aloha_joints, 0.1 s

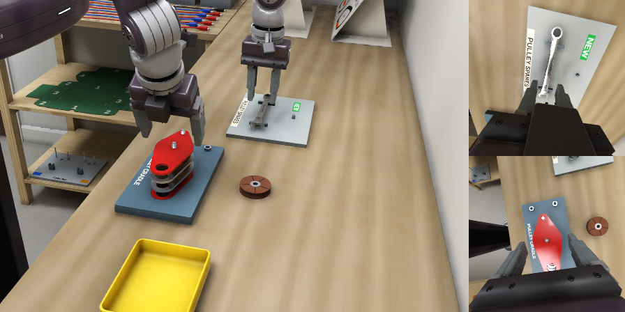R joints -12 27 46 85 52 30 49, 406 -23 109, -6 39 -92, 99 11 -2, 82. L joints 11 46 30 77 0 28 85, 482 271 67, -1 0 -100, 99 10 -1, 38. Torso joints 858. Base. Camera 725 -704 517, -25 82 -52, 95 32 4
[0.190, 0.801, 0.525, 1.343, -0.005, 0.482, 1.490, 0.40, -0.214, 0.478, 0.807, 1.486, 0.906, 0.528, 0.849, 0.87, 0.858, 0.000, 0.000, 0.000]

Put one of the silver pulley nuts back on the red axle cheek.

[0.190, 0.801, 0.525, 1.343, -0.005, 0.482, 1.489, 0.40, -0.219, 0.473, 0.814, 1.481, 0.902, 0.525, 0.816, 0.87, 0.858, 0.000, 0.000, 0.000]
